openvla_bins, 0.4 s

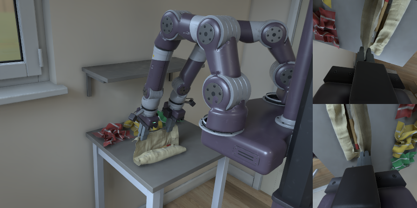R 56 112 1198, -20 83 52, -60 -52 61, 2. L -58 136 1115, -21 83 52, 59 53 -61, 9. Base. Camera 1407, 5 -94 -35

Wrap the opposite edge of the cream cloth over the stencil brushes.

137 131 117 134 126 134 0 137 130 118 134 127 133 0 128 128 128
